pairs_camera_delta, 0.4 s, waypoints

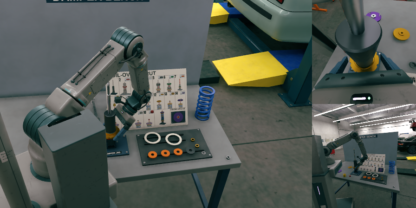R -208 125 1359, -65 75 12, -52 -55 65, 101. Base. Camera 1053, 6 -79 -62

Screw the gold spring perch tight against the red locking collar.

position x=-2 y=+0 z=+0 rotation rx=+2.6 ry=-31.6 rz=-24.8 | base forward=+0 left=+0 turn_left=+0.0
